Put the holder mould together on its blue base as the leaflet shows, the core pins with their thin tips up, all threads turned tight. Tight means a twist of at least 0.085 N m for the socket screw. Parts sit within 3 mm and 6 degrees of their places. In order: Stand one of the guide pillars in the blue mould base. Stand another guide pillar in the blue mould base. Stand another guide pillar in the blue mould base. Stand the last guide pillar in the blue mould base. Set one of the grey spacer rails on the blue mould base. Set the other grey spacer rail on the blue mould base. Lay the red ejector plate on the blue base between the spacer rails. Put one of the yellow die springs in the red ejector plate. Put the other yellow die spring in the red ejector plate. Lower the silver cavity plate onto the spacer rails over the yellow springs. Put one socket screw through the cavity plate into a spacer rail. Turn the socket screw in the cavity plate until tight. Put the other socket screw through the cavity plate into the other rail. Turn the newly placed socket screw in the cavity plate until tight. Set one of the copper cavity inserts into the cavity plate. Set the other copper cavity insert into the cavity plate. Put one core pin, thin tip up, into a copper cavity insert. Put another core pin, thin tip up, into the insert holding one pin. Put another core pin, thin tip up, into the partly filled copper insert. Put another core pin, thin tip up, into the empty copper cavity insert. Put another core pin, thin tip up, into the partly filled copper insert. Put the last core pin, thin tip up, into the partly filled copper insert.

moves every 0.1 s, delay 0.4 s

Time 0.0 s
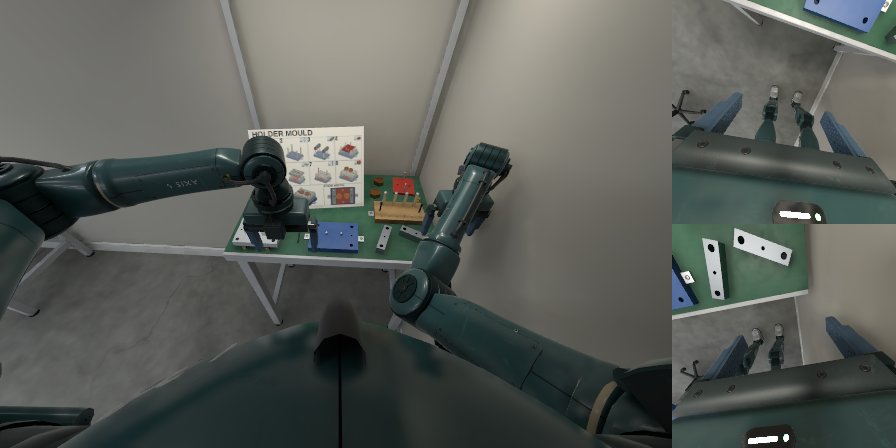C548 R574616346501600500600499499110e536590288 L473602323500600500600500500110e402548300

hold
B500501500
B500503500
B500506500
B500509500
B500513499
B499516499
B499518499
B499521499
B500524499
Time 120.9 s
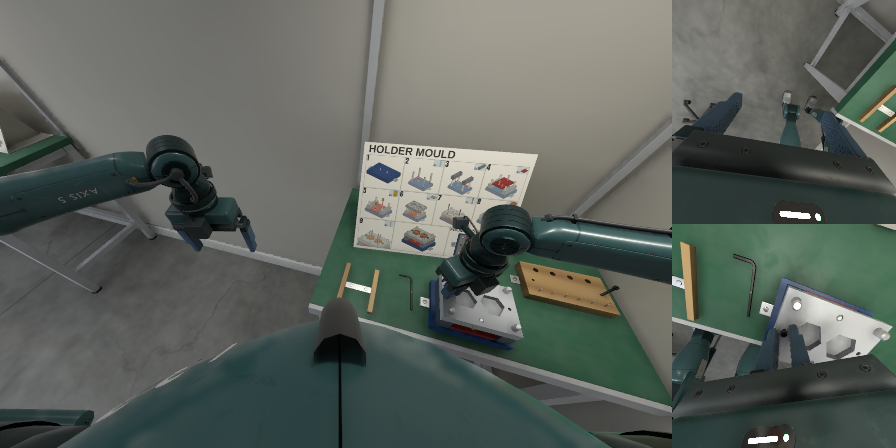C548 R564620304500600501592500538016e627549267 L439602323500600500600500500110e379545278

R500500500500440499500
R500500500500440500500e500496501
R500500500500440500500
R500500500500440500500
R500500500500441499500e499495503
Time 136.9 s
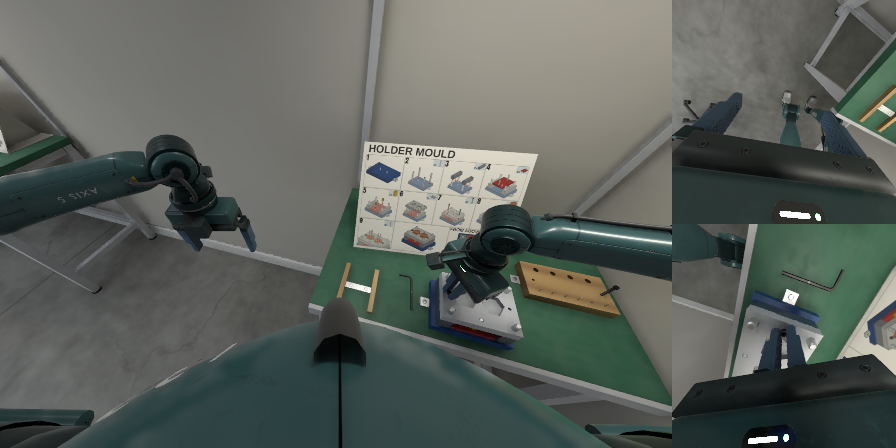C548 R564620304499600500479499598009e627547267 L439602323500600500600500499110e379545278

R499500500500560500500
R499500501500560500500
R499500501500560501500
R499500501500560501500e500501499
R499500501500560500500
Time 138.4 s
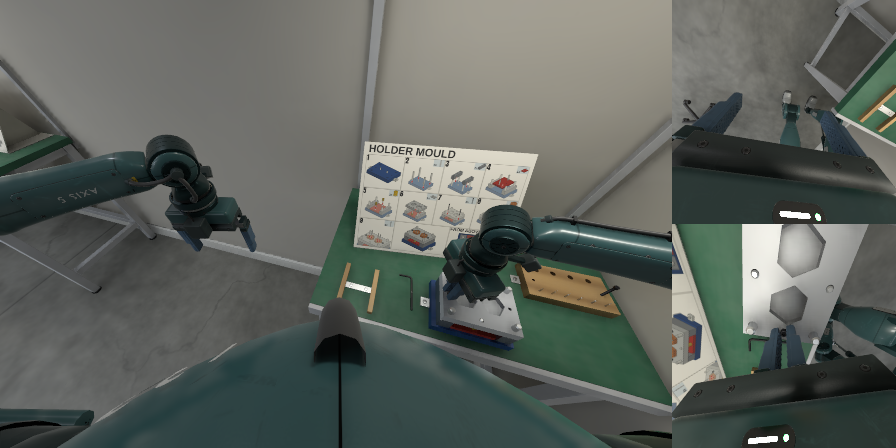C548 R564620304499600500491500400009e627551266 L439602322500600500600500500110e379545278

R500500500500500500510
R500500500500500500507
hold
hold
R500500500499491500500
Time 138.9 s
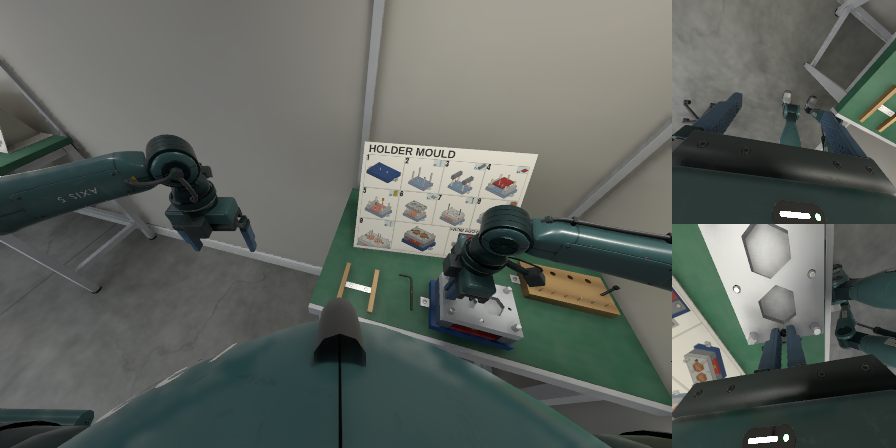C548 R564620304499600500477500403009e627552266 L439602323500600500600500499110e379545278

R500500500499469500500
R500500500500450500500
R500500500500441500500e500496502
R500500500500440500500
R500500500500440500500
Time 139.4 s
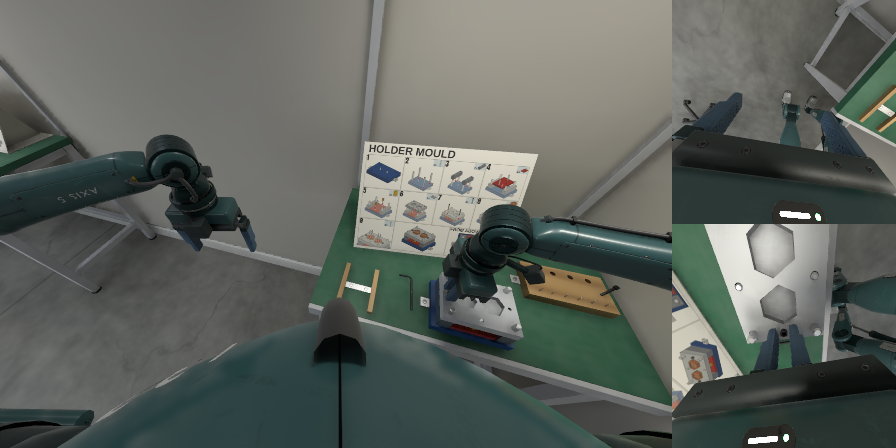C548 R564620304499600500497500400016e627552266 L439602323500600500600500500110e379545278

R500500500500440500500
R500500500500440501500e501494501
R500500500500440501500
R500500500501440500500
R500500500501440500500
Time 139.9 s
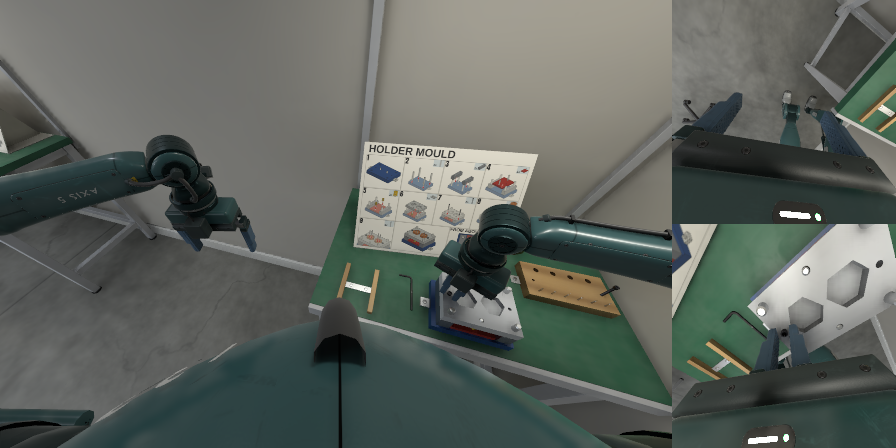C548 R564620304500600500588500452016e627551267 L439602323500600500600500500110e379545278

R500500500500440500500
R500500500500440500500e500495502
R500500500500440500500
R500500500500440500500
R500500500500440500500
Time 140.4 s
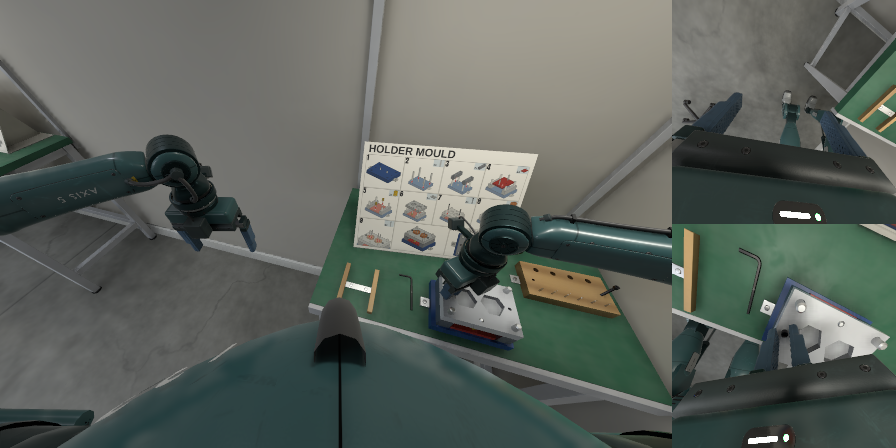C548 R564620304499600500582501557016e627549267 L439602323500600500600500499110e379545278

R500500500500440500500
R500500500500440500500e500495502
R500500500501440500500
R500500500501440501500
R501500500500440500500
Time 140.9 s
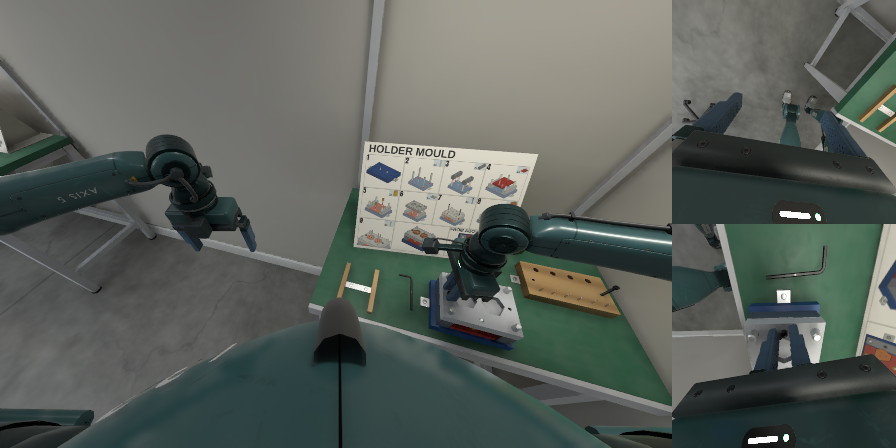C548 R564620304500600499496501600016e627547268 L439602323500600500600500500110e379545278

R501500500500440500500e499496502
R500500500500440500500
R499500500500440500500
R500500500500440500500
R500500500500440501500e501495500
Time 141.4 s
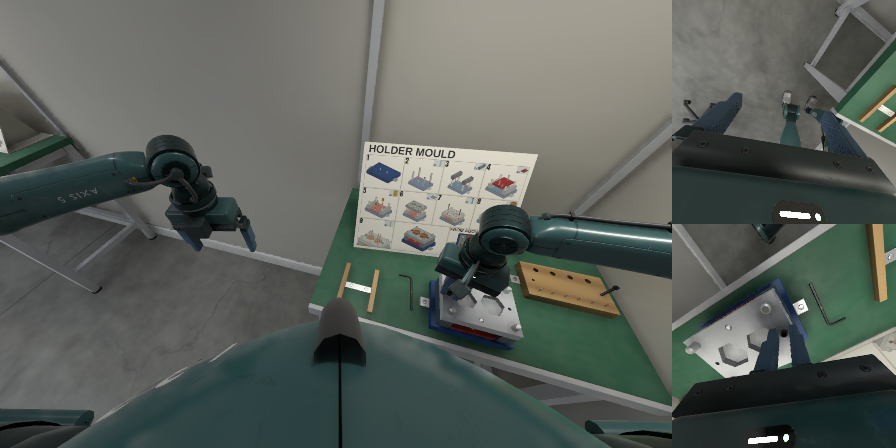C548 R564620304500600500405500531016e627545268 L439602323500600500600500500110e379545278

R500500500500450501484
R500500500500473500500
R500500500500491500500
hold
R500500500500510500500
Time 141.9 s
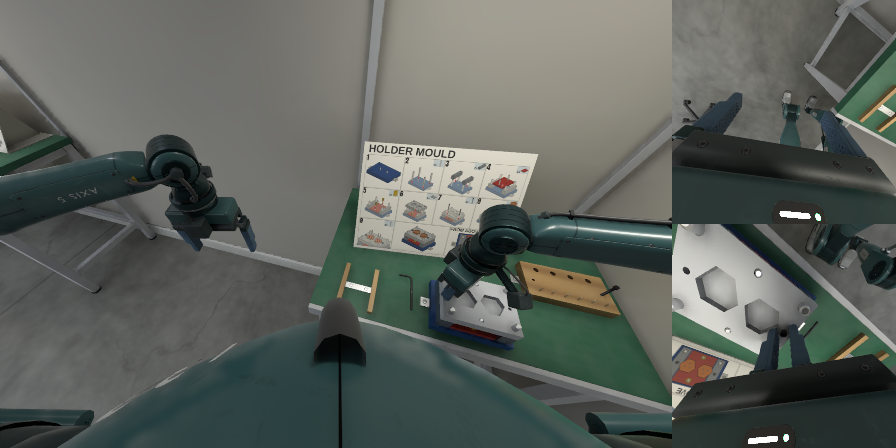C548 R564620304499600500427499432015e627543269 L439602323500600500600500500110e379545278

R500500500500533500500
R500500500500551500500
R500500500500558500500e499502500
R500500500500560500500
R500500500500560500500
